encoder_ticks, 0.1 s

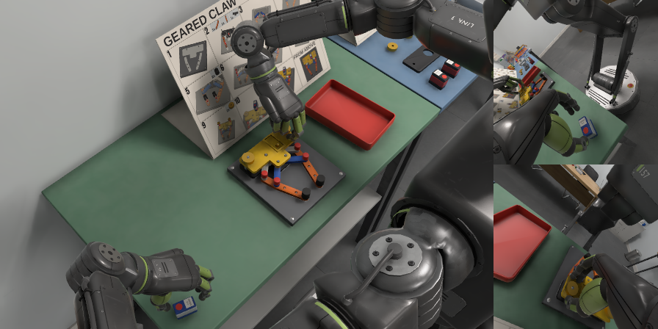R joints 83 9 -103 57 120 -99 -131, 448 -56 65, -1 0 -100, -100 3 1, 32, tips 15 23 124, 23 70 125, 6 70 125, -10 41 66, -21 39 60. L joints 71 83 -92 103 122 -75 -101, 306 362 62, -2 0 -100, 35 94 0, 50, tips 15 -14 124, 24 -79 125, 6 -79 125, -10 -40 66, -21 -39 60. Torso joints 381. Base. Camera 16 492 915, 40 -40 -82, -70 -71 0
2992,2146,881,2698,3416,917,560,32,15,23,124,23,70,125,6,70,125,-10,41,66,-21,39,60,2853,2994,1004,3217,3431,1199,895,50,15,-14,124,24,-79,125,6,-79,125,-10,-40,66,-21,-39,60,381,0,0,2048

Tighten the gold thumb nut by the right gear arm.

2992,2144,880,2697,3416,918,564,30,15,26,124,23,68,125,6,68,125,-10,41,66,-21,39,60,2853,2994,1004,3216,3431,1199,895,50,15,-14,124,23,-79,125,6,-79,125,-10,-40,66,-21,-39,60,381,0,0,2048
